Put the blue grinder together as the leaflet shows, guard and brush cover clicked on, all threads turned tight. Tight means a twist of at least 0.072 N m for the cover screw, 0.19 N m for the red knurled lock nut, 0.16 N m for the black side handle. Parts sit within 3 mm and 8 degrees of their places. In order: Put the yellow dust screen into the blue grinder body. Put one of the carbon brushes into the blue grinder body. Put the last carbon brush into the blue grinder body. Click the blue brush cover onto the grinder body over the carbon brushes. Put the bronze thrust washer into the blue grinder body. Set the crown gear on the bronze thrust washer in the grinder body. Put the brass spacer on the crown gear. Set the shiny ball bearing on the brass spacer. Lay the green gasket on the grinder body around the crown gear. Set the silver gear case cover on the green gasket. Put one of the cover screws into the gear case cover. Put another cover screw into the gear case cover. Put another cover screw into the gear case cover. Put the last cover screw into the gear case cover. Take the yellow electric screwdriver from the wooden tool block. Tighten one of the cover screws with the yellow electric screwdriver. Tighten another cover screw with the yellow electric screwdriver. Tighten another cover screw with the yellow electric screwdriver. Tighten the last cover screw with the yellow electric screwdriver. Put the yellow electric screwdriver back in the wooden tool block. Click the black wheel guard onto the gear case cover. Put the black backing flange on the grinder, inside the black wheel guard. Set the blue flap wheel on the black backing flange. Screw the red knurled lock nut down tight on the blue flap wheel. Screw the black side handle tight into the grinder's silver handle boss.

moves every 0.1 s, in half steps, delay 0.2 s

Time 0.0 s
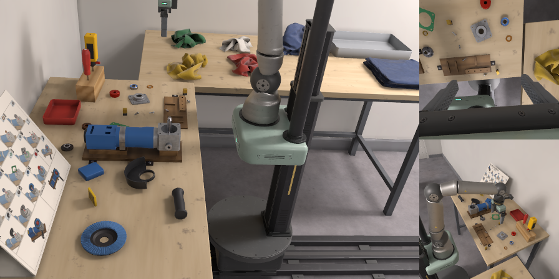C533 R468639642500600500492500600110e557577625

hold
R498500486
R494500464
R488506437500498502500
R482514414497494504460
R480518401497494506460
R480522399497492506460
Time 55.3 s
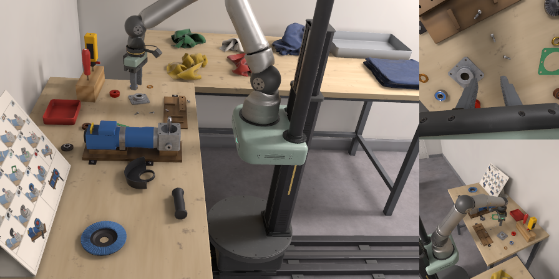C533 R445688620500600499473499404039e523591646

R516522600500514500500
R516524598500512500500
R517528592500510498500
R514528586500508500500
R509524566
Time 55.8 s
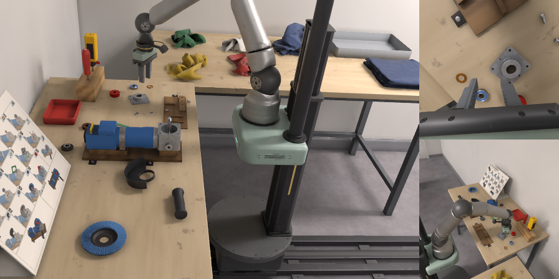C533 R450694648500600500461500408039e528591655

R507520542502502500500
R503510519
hold
R500500500
hold
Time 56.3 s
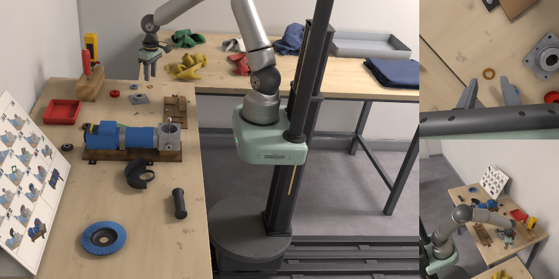C533 R453700663500600500457500410039e529593661

R500504500
R498524500
R496544499
R496540499
R500524500
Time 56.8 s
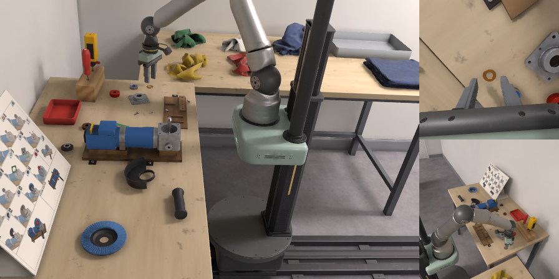C533 R452704664500600500457500410039e528594662

R500518500
R500516500
R500510500
R500504500
R500502500500500500461
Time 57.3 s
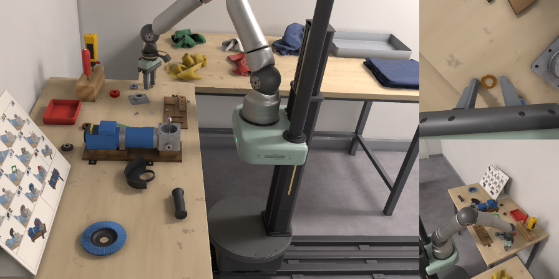C533 R452710664500600500457500410039e524597664

hold
hold
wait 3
R500492500
R501478494
R507468471
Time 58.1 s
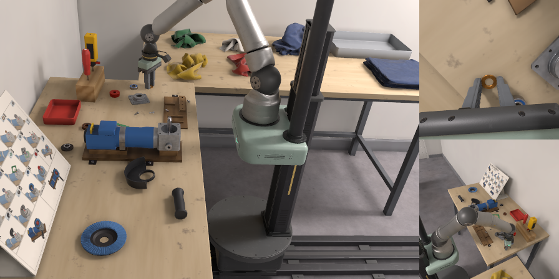C533 R452710664500600500457500410026e524597664

R516464444
R521462422
R523462411
R524462407
R524462407
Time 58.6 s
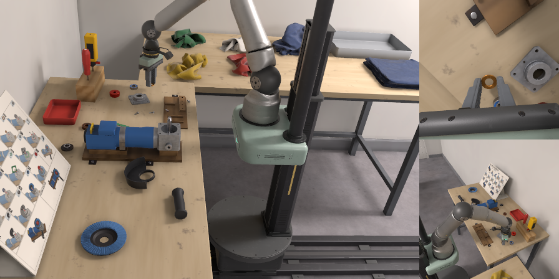C533 R455702652500600500457500410026e529591656

R524464407
R524466405
R524468405
R524468405
R524468405
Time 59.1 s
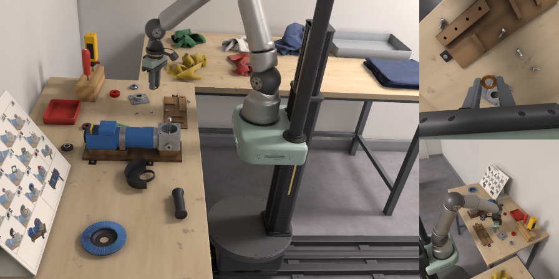C533 R462692626500600500457500410026e536584642

R524470405
R524470405
R524470405
R524472405
R524474405e490504486
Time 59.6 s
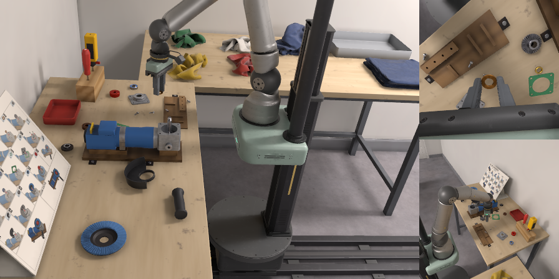C533 R469683599500600500457500410026e541581631

R522474402
R524476403
R525478401
R524480403
R524486407
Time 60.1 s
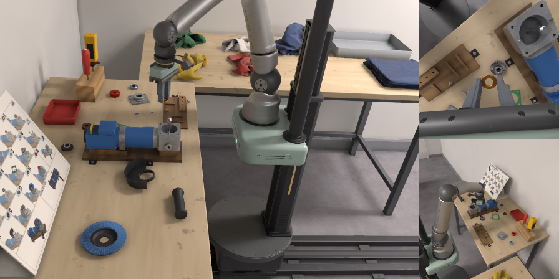C533 R476675572500600500457500410026e539581626

R521492414
R515500438
R508508463
R505508483
hold
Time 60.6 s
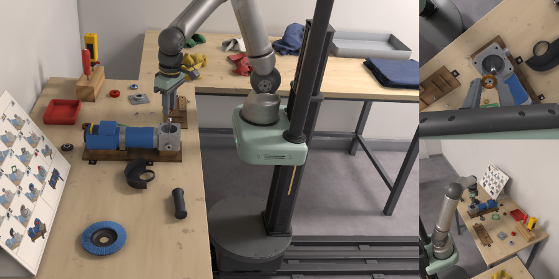C533 R481672548500600501457500410026e529585619

hold
hold
R500508502
R499514504
R500516502498500498500
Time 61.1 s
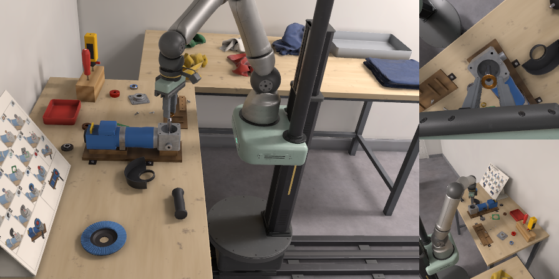C533 R482673546500600500457500410026e528585618

R500514500496500499500
R500514502487500508500
R502512502476500512500
R501510504482500509500
R500510502
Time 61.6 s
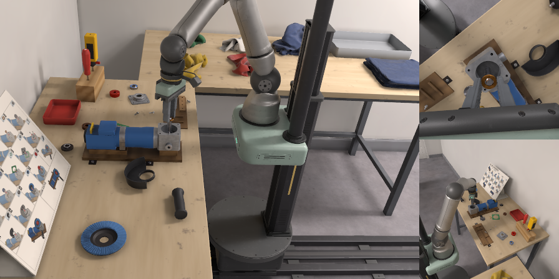C533 R482678546497600493457492410026e529585619

R498508498
R497504493502500498500
R497504493513500492500
R498502498524500488500
R500504500517500493500
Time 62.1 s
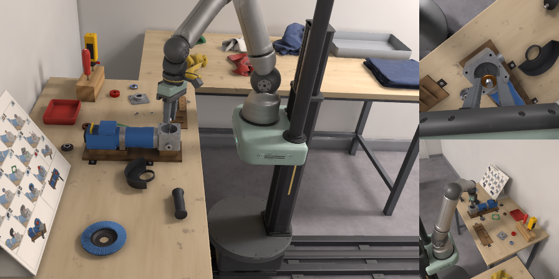C533 R482679546495599489457488410025e532584621

R500504500504500499500
hold
hold
hold
R500522500
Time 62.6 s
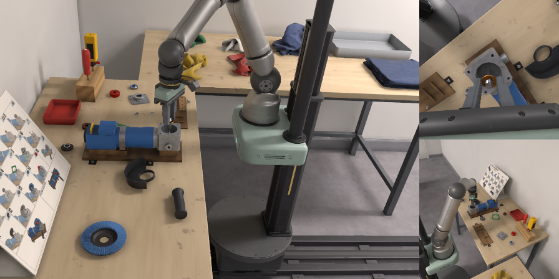C533 R482680546500600500457500410025e525587618

R500544500
R500548500
R500540500
R500530500
R500520500
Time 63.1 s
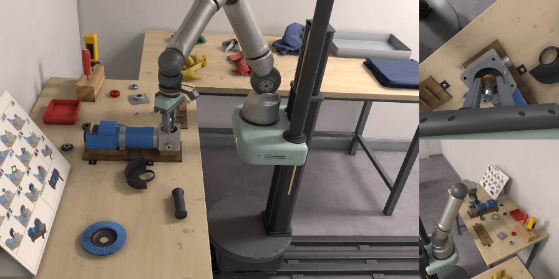C533 R482689546500600500457500410025e522589617

R500510500
hold
hold
R500504500500500500510
R500504500500500500505
hold
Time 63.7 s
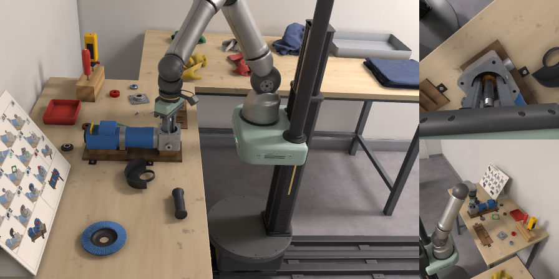C533 R482692546500600500457500410025e520590616

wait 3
R500500500
R500496500
R500470500
R500430500
R500412500
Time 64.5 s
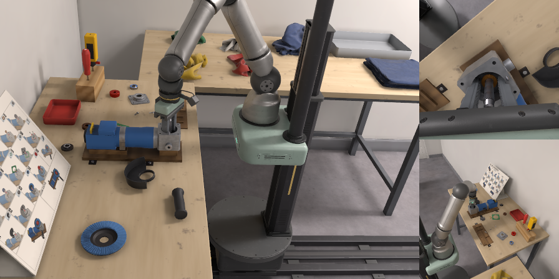C533 R482692546500600500457500410030e520590616

R500420500
R498446500
R500476500
R500496500
hold
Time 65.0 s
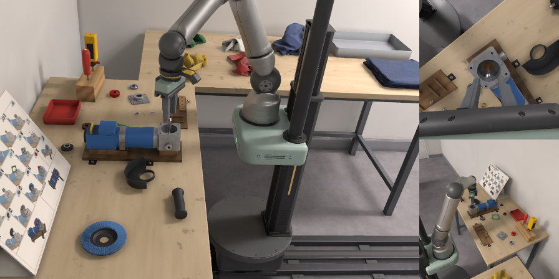C533 R482673546500600500457500410030e529585618

hold
R489502516500502500508
R478508535500506500500
R469528552500512500500
R463546561500518500500
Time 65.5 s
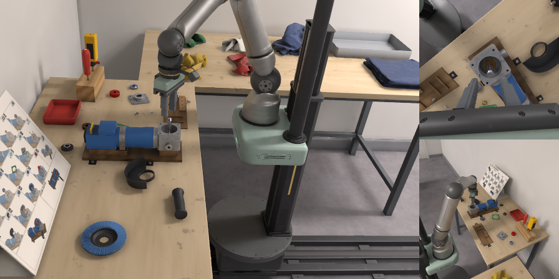C533 R480673549500600500456500410038e529585619

R461558564500520500500
R463564561500520500500
R467566553500520500500
R470564546500518500500
R480552533500510500500
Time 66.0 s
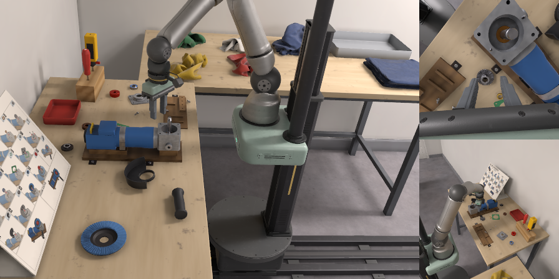C533 R470687565500600500441500419038e526586623

R489536518500504500500
R494518509
hold
hold
hold
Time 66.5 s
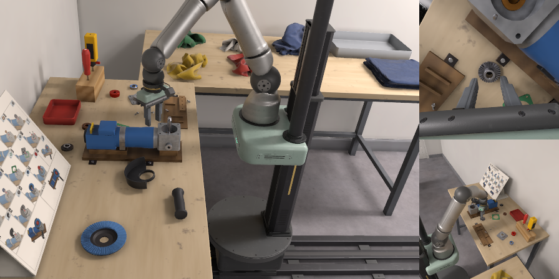C533 R466698571501600500436500424038e519590625

R500524500
R498546500500502502500
R498542500
R500524500500500500500
R500518500
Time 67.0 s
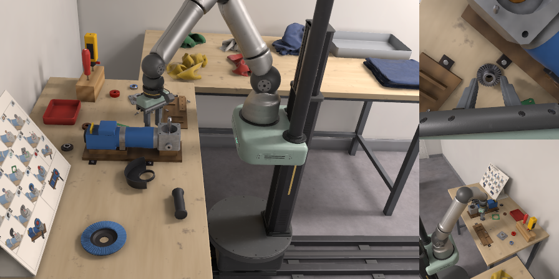C533 R466704571500600499435500424038e517591625

R500516500
R500510500
hold
hold
R500500500500500500462
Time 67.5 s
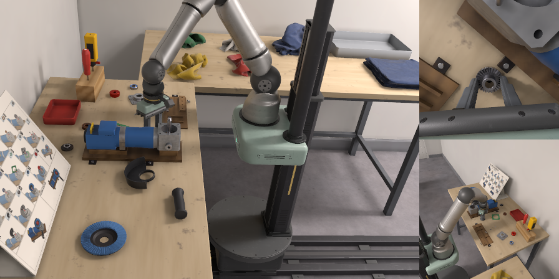C533 R466708572500600500435500424038e514593624

hold
hold
hold
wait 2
R500488500e503498507
R502474498e511492508
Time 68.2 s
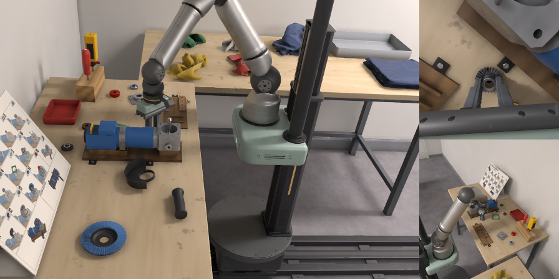C533 R466708571500600500435500424023e514593624

R505452495
R506432489
R512418480
R517414472
R522414463
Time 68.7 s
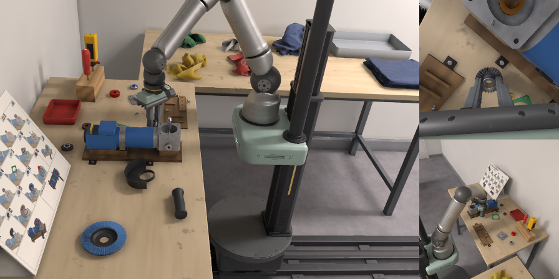C533 R467696570500600500435500424023e519590625

R527416458
R531422448
R536432443
R539454438
R539474438
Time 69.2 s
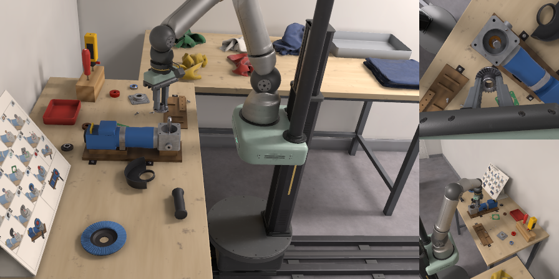C533 R475673558500600500435500424023e531584622

R528502456
R514520478
R506518491500500500500
hold
R500500500
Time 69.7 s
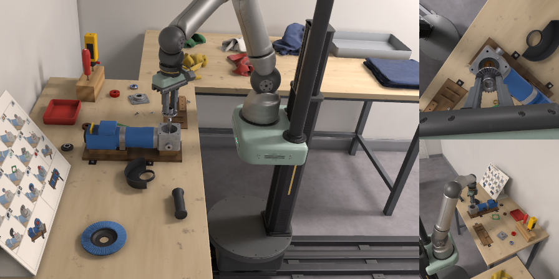C533 R482671546500600500435500424023e531584617

hold
hold
hold
R500506502
R500514502498500500500
R500516502
